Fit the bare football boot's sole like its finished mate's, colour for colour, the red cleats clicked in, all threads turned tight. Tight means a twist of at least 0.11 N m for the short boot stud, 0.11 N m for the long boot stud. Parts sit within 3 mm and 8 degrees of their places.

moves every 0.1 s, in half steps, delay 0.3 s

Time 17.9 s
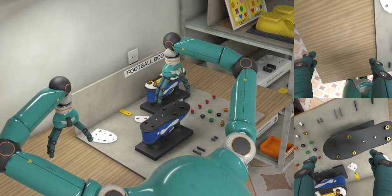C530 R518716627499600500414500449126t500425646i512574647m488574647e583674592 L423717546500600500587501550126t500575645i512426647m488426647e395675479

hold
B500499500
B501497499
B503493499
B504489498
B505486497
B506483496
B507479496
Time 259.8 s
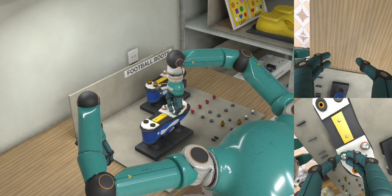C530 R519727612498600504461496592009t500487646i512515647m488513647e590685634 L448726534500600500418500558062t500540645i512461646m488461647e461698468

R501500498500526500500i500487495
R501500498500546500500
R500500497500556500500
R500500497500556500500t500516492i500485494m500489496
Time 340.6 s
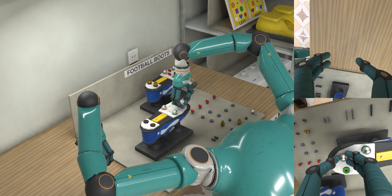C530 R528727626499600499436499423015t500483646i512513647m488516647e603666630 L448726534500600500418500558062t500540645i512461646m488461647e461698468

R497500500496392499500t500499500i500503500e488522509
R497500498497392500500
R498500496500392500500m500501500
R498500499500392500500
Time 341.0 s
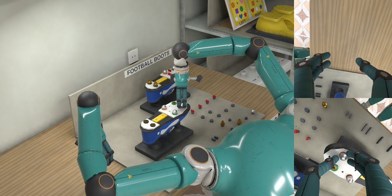C530 R527727626501600496511496401019t500481645i512517647m488518647e601672633 L448726534500600500418500558062t500540645i512461646m488461647e461698468

R498500499500392500500
R500502497500390500500
R501502496500390500500e492512504
R501500498500392500500
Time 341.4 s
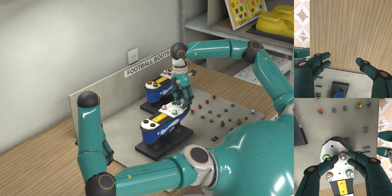C530 R527727626503600497580496440021t500481645i512518647m488519647e599677635 L448726534500600500418500558062t500540645i512461646m488461647e461698468

R501500498498392499500
R502500497500392497500
R502500497500392500500
R504500498500392500500e504512508
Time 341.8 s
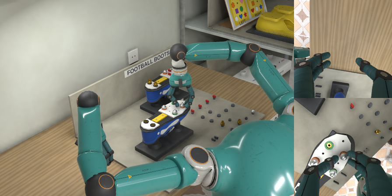C530 R527727625504600500598496518021t500481645i512519647m488519647e598680636 L448726534500600500418500558062t500540645i512461646m488461647e461698468

R503500500500392500500
R502500501500392500500
R502500501498392499500
R503500502498392499500e508506506
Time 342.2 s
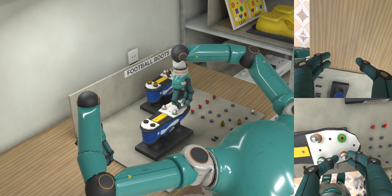C530 R527727624502600504555495583021t500481645i512519647m488519647e598683638 L448726534500600500418500558062t500540645i512461646m488461647e461698468

R504500501500392500500e513492503
R504500501500392500500
R502500501500396500500e508506506
R500500503498426499500
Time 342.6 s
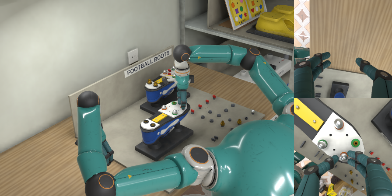C530 R528727625499600504488496599021t500481645i512519647m488519647e599686639 L448726534500600500418500558062t500540645i512461646m488461647e461698468

R502500501500460500500
R501502498500484500500
R500500500
hold
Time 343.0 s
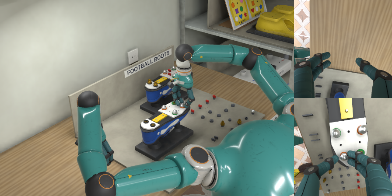C530 R528727625497600503429496570021t500481645i512519647m488519647e601686641 L448726534500600500418500558062t500540645i512461646m488461647e461698468

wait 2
Rt500505500i500495500m500495500
hold
R498500499500502500500t500505500i500495500m500495500
Rt500505500i500499500m500494500
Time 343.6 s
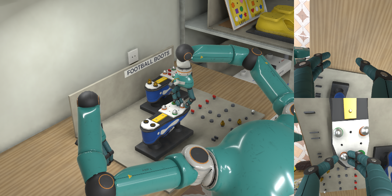C530 R528727625497600503428496569021t500481645i512519647m488519647e601687641 L448726534500600500418500558062t500540645i512461646m488461647e461698468

R500500500t500502500m500494500
R500500500500502500500t500507497i500493498m500494498
Rt500514493i500486495m500489495
Rt500515492m500489494
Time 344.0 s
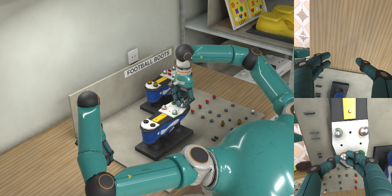C530 R528727625497600503429496570011t500486646i512515647m488513647e601686641 L448726534500600500418500558062t500540645i512461646m488461647e461698468

Rt500514493m500490495
R500500500500508500500t500515494i500487495m500489496
R498500499500544500500
R497500498500582500500
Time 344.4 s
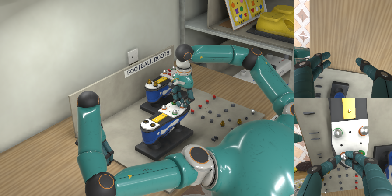C530 R528727625497600503429496571008t500488645i512513647m488511646e601687641 L448726534500600500418500558062t500540645i512461646m488461647e461698468

R497500498500598500500
R497500498502602501500
R497500498502604501500t500515493i500486495m500489495e494478488
R496500499500604500500t500516492i500485494m500488494
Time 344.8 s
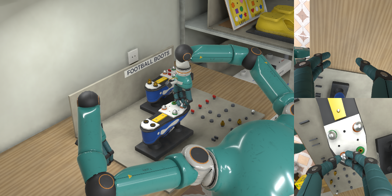C530 R528727625499600504463496593007t500488645i512513647m488511647e600685639 L448726534500600500418500558062t500540645i512461646m488461647e461698468

R496500499500602500500t500517492i500484494m500487494
R496500499500602500500i500484493
R497498500502602501500t500518491i500483493m500486494e496482489
R497500500502602501500t500519490i500482492
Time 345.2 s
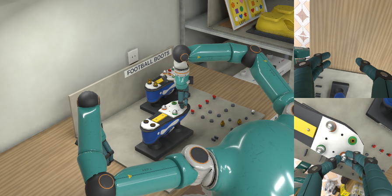C530 R527728625502600504530496595007t500488645i512514647m488511647e599682638 L448726534500600500418500558062t500540645i512461646m488461647e461698468

R497498500500602500500m500485493
R497498500500602500500t500517491i500483493m500487494e500482490
R499500502502602501500t500519490i500481492m500485493
R499498502502602501500
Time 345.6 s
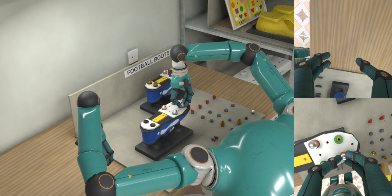C530 R527728625504600502592495539007t500488645i512514647m488511646e598678635 L448726534500600500418500558062t500540645i512461646m488461647e461698468

R499498502500602500500
R500500500500598500500
R498500499500572500500e506484492
R498498499500542500500
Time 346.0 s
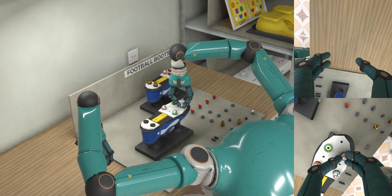C530 R526728625504600499596496474007t500488645i512514647m488511646e598675634 L448726534500600500418500558062t500540645i512461646m488461647e461698468

R500498497500518500500
hold
hold
R497500498502530501500
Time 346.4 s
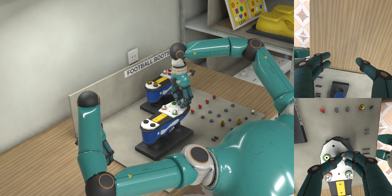C530 R526728626504600497568495426006t500488645i512513647m488511646e599672633 L448726534500600500418500558062t500540645i512461646m488461647e461698468

R497500498502558501500
R497498498499554502500
R497498498499536502500
R497500498500518500500m500487494
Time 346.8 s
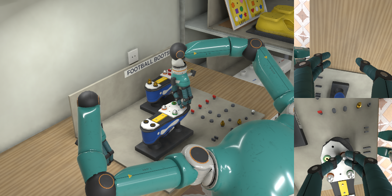C530 R526728626503600497560496420006t500489645i512513647m488511646e599672632 L448726534500600500418500558062t500540645i512461646m488461647e461698468

hold
hold
hold
R495500496500530500500
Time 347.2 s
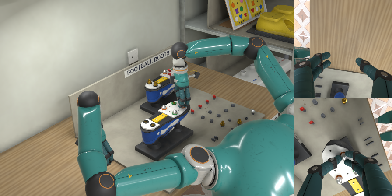C530 R527728626502600496535496406006t500488645i512513647m488510646e600671632 L448726534500600500418500558062t500540645i512461646m488461647e461698468

R494500498502558501500
R494500498500554503500
R494500498499536502500
R494500498500518500500
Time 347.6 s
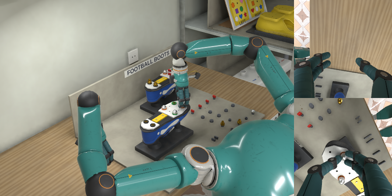C530 R527728626501600496514496401006t500488645i512513647m488510646e601670631 L448726534500600500418500558062t500540645i512461646m488461647e461698468

hold
hold
Rt500515493i500487494m500490496
R492500497499496502500t500505498i500495498m500496499
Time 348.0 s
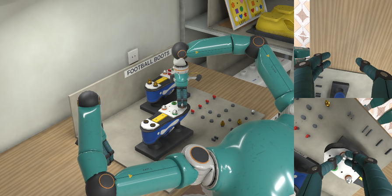C530 R527728626501600496498496400007t500488645i512513647m488511646e601669631 L448726534500600500418500558062t500540645i512461646m488461647e461698468

R495500496499490502500t500499500i500501500m500501500
R497500498500484503500t500498500i500502500m500503500e502496497
R501500498502486501500t500498500i500503500m500505500
R504500498500488500500t500497499i500503499m500505500
Rt500492499i500508499m500508500
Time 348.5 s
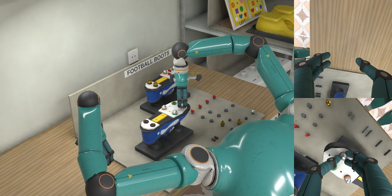C530 R527728626500600495504495400011t500485645i512515647m488511646e602669631 L448726534500600500418500558062t500540645i512461646m488461647e461698468

Rt500491500i500506500m500507501
Rt500495500
Ri500501500
R502498501t500501500m500502500
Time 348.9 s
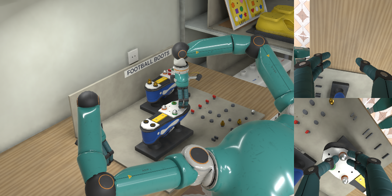C530 R527727626500600495509495401022t500479645i512520646m488518646e602668631 L448726534500600500418500558062t500540645i512461646m488461647e461698468

R502488501m500501500
R502478501500498500500
R514478505500484500500
R529484512502464501500
R550496520500440503500
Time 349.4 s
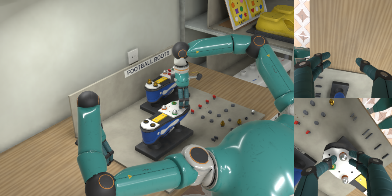C530 R527726626500600495509495401028t500477645i512522646m488522647e602668631 L448726534500600500418500558062t500540645i512461646m488461647e461698468

R569506528500420503500
R579516532500408503500
R583522533500404503500
R585526534500404503500e585528524
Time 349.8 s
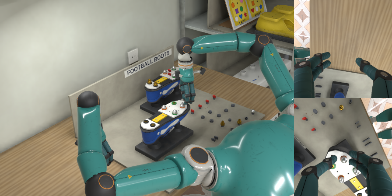C530 R535723629500600496542496409028t500477645i512522646m488522647e612670635 L448726534501600500418500558062t500540645i512461646m488461647e461698468

R585526534500406503500
R585528534500404500500
R583530533500404500500
R583532533502404501500
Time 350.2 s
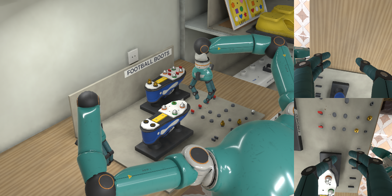C530 R553728637500600497591499459028t500477645i512522646m488522647e631677641 L448726534501600500418500558062t500540645i512461646m488461647e461698468

R581532532502404501500e582530495
R581534532500404500500e580526488
R581534532500404500500e578528484
R581534532500404500500e576528480
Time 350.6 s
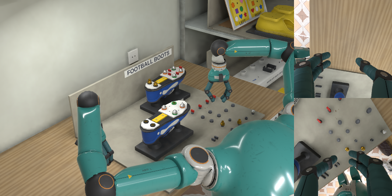C530 R572735644500600498596501529028t500477645i512522646m488522647e649685642 L448726534501600500418500558062t500540645i512461646m488461647e461698468

R581536532500404500500e572524475
R580538531500404500500e567522471
R575538530500404500500e560520471
R566536525500402500500e550514470
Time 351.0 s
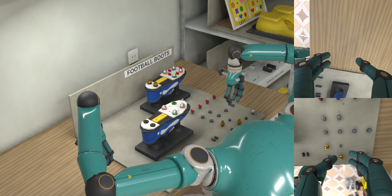C530 R590742651500600499553501585028t500477645i512522646m488522647e665690638 L448726534501600500418500558062t500540645i512461646m488461647e461698468

R556534522500406500500
R544530518500420500500
R532524514500438500500
R521520509500464500500
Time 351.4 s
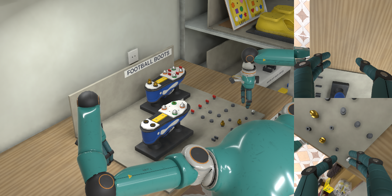C530 R605751657500600499484501599028t500477645i512522646m488522647e677694631 L448726534500600500418500558062t500540645i512461646m488461647e461698468

R512516504501486498500
hold
hold
hold
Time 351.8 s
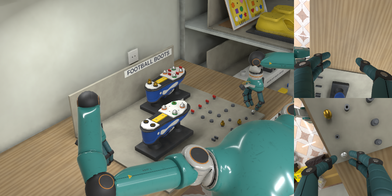C530 R611755660500600499449500586028t500477645i512522646m488522647e680695629 L448726534500600500418500558062t500540645i512461646m488461647e461698468

R500500500
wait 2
R499514502
R499526502
R497524500
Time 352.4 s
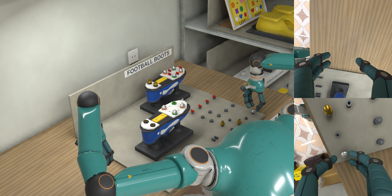C530 R612756660501600500448500585028t500477645i512522646m488522647e680695629 L448726534500600500418500558062t500540645i512461646m488461647e461698468

R500514500
R500508500
hold
R500502500
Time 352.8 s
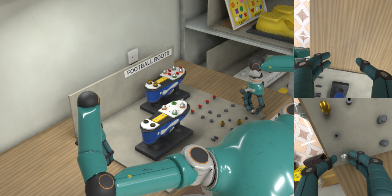C530 R611761660501600500448500585028t500477645i512522646m488522647e679696630 L448726534500600500418500558062t500540645i512461646m488461647e461698468

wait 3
Rt500504501i500495500m500495500
hold
Rt500504500m500494500
Rt500506500i500495500m500494500
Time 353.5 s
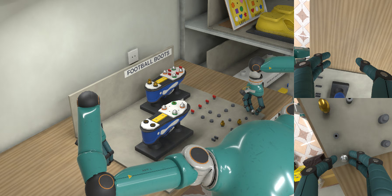C530 R611761660501600500448500585028t500477645i512522646m488522647e679696630 L448726534500600500418500558062t500540645i512461646m488461647e461698468

Rt500506500i500495500m500494500
Rt500505500i500495500m500494500
Rt500501500i500495500m500499500
Ri500495500m500500499
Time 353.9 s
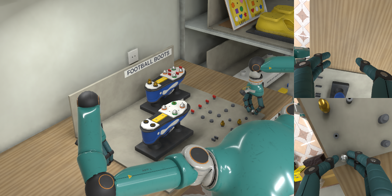C530 R611761660501600500448500585017t500482646i512517646m488515647e680696630 L448726534500600500418500558062t500540645i512461646m488461647e461698468

Rt500503499i500499500m500496499
Rt500508497i500498498m500492497
Rt500510496i500496497m500491497
hold
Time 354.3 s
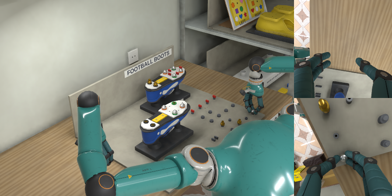C530 R611761660500600500448500585011t500484646i512512647m488514647e680696630 L448726534500600500418500558062t500540645i512461646m488461647e461698468

Rt500508497i500495498
hold
Ri500496499
hold
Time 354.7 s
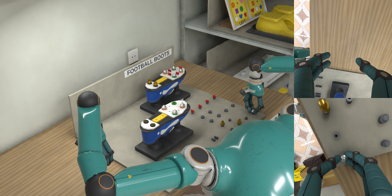C530 R612761660501600500448500585009t500486645i512512646m488513647e680696630 L448726534500600500418500558062t500540645i512461646m488461647e461698468

hold
R500496500
R500490500
R500480500
R496472499500498500500
